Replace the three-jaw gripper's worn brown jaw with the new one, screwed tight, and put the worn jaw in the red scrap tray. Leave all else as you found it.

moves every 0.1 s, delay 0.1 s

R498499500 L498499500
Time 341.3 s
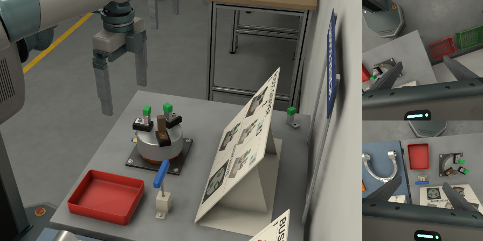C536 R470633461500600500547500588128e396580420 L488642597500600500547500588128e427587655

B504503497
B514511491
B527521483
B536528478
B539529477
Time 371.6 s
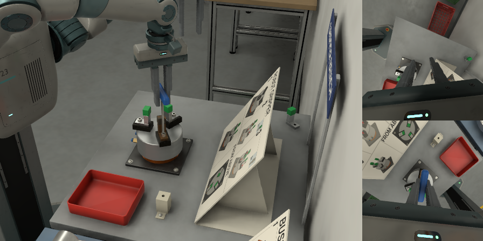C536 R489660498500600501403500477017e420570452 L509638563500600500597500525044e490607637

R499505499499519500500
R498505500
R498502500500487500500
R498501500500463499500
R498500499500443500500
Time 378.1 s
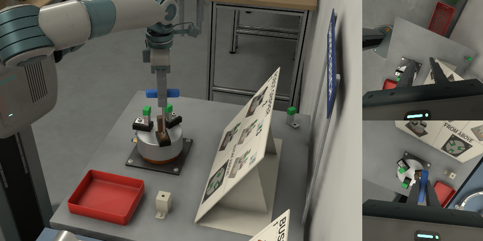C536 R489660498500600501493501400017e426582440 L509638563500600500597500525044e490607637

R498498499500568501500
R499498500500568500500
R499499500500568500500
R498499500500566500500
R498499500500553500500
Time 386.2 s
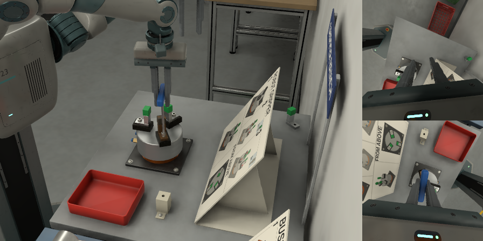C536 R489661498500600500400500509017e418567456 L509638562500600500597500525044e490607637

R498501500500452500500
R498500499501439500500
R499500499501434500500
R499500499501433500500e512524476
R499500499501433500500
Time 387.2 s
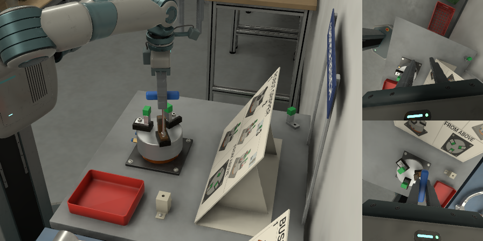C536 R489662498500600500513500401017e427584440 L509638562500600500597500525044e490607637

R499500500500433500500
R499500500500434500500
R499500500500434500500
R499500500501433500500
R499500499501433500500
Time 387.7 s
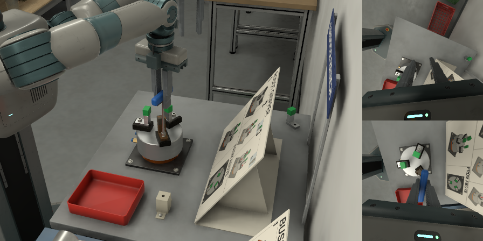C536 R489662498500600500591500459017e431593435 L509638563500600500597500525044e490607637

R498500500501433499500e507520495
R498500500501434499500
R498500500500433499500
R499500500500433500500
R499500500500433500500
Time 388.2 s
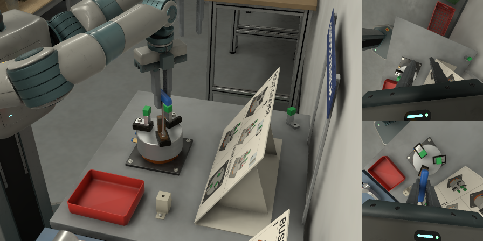C536 R489662498500600500582500557017e434602433 L509638562500600500597500525044e490607637

R499500500500434500500e506516499
R498500500500434499500
R498500500500433499500
R498500500500433499500
R498500500500440500500
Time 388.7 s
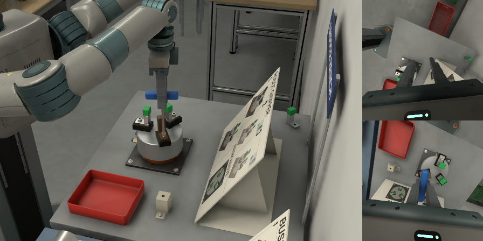C536 R489661498500600501494499600017e436608432 L508638562500600500597500525044e490607637

R498500500500461500500
hold
R499500500500495500500
hold
hold
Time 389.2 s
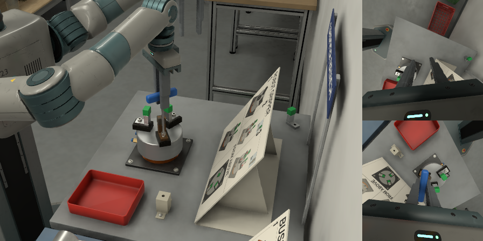C536 R489661498500600501451499587017e438612432 L509638562500600500597500525044e490607637

hold
R498499500500507499500
R498498500500513499500
R498495500500512499500
R498490499500507500500 L497500497
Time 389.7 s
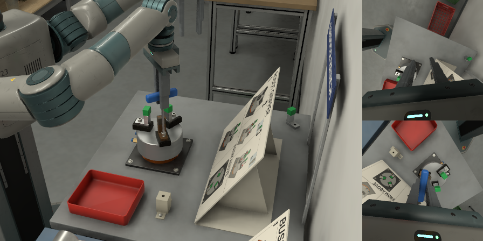C536 R489661498500600500459500591017e437612432 L509638562500600500597500525044e490607637

R498480496500504500500 L493504486
R497472491500504500500e493481500 L487510471
R494468477500507500500e483470490 L481516454
R490470461500510500500e476470478 L477521442
R487475445500513500500e472481466 L475523436
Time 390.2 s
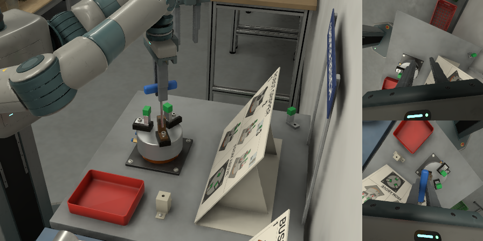C536 R488652493500600500467500594017e435605431 L505643552500600500597500525044e492604632

R485482437501514500500e471492460 L474525434
R484488432500515500500e469497457 L474526434
R484493431500516501500e463490460 L474528435499500500500
R483497431499517501500e462490462 L475531437
R483500431500519500500e463496463 L476535440
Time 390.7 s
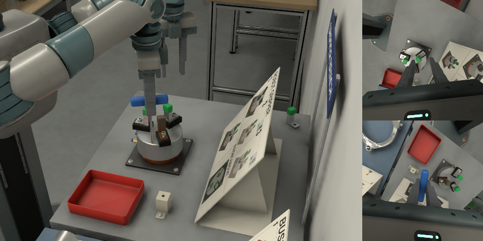C536 R483646465500600501489499599017e420599413 L494655523500600501597500525044e500596609

R483502431500520500500e465504463 L479540448
R484505430500521500500e466508465 L483543459
R483507431499521501500 L489541474
R483507432499521500500 L494537487
R483506432499519500500 L498532496
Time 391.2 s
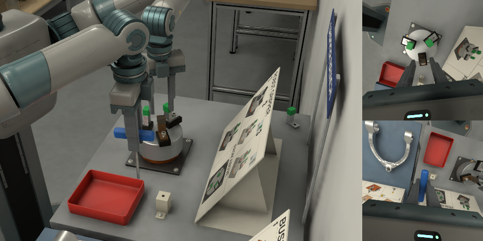C536 R476648434500600501520499598017e404599397 L487672504500600501597500525044e506597587

R484505432499517500500 L499527500
R485505434500514500500e474510481 L499517501
R486504437500511500500e477508484
R488503449 L499501500
R490501463
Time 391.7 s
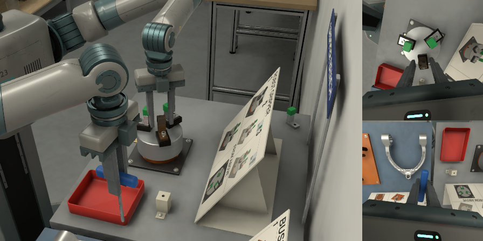C536 R471651404500600502542498591017e390604386 L487681503500600500597500525044e508603585

R494501479
hold
R499499499499500500500
hold
hold
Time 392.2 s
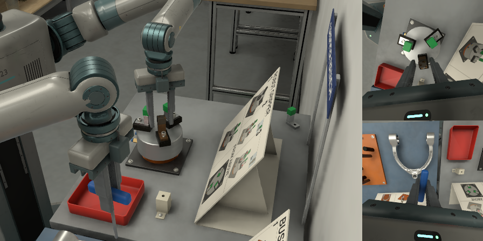C536 R469651397500600501543499590017e387605383 L487682503500600500597500525044e509603585

hold
hold
L500499501
R500499502
L500500502
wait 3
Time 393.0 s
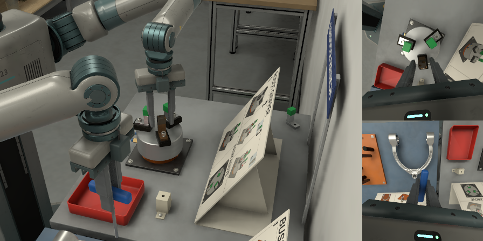C536 R469651397500600501543499590017e387605384 L488682504500600500597500525044e509603585

L499499500500500500460
L499499500500500500460
L499499500500500500468
hold
L499498501
L499491501
L498483500500499500500e496490499
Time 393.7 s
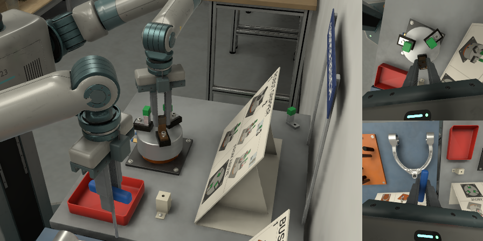C536 R469651397500600501543499590017e387605384 L487682504500600500597500525023e509603585

L494475494500494499500
L487471487500487499500
L475473472500478500500
L463479459500470500500e486471450
L454491449500465500500e482471436
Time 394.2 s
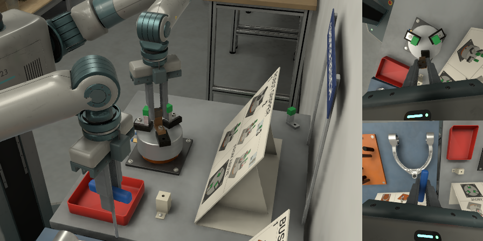C536 R469651397500600500543500590017e387605384 L484672499500600500592500539023e506595581

L449502445500463500500e478474430
L448514446499461500500e476481428
L449523449499460500500e474487429
L452531453498459500500e473493431
L456536458499458500500e472498435
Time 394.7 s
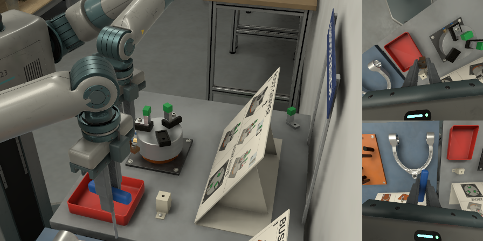C536 R469651397500600501543499590017e387605384 L463674476501600501557499582023e496584550

L464538466498457500500e474501444
L473539475499459500500e478504455
L484534486498469500500e486507469
L493528494499481501500e494509481
L498517500499491501500e500507492
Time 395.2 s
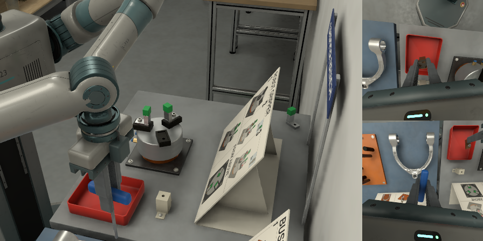C536 R469652397500600501543499590017e387605384 L448691461501600501499499600023e484583526

Le501505496
hold
hold
hold
hold
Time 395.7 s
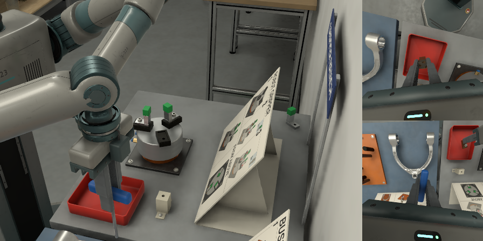C536 R469651397500600501543499590017e387605384 L448696460500600500491500600023e484585524

hold
L500499502
L501499502
hold
L500499502
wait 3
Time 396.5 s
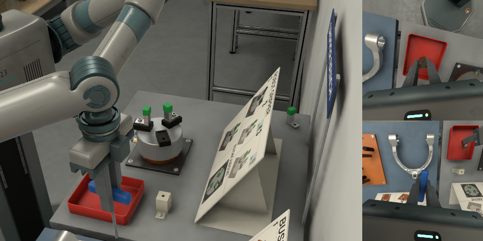C536 R469651397500600501543499590017e387605384 L448696461500600500491500600023e484585524

L500506501
L500515501499500499500
L500521501
L500521501
L500520502
R499498502 L499517502
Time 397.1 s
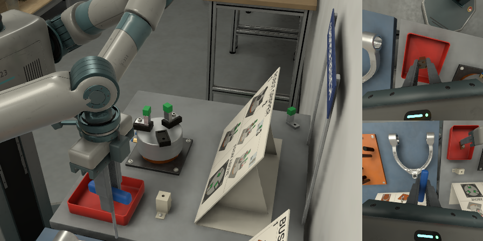C536 R469651397500600501543499590017e387605384 L448702460501600500491500600023e485588522

L499511502
hold
hold
hold
hold
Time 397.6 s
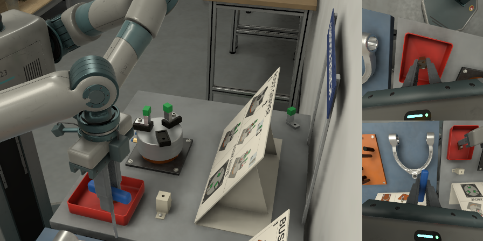C536 R469651397500600501543499590017e387605384 L448707461501600499491501600023e485590520

L500500501500500500521
hold
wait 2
L499497501
L499486502
L500474502
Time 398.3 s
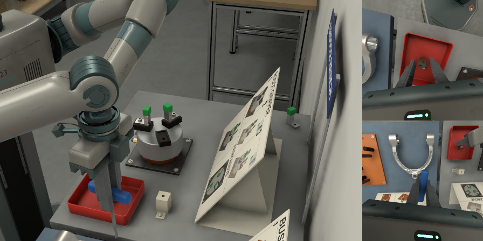C536 R469651397500600501543499590017e387605384 L448707460501600500491500600044e485590519

L504463505500501500500
L509457508499503500500e504481526
L521455518499506499500
L534455527498509499500
L545459537498511498500
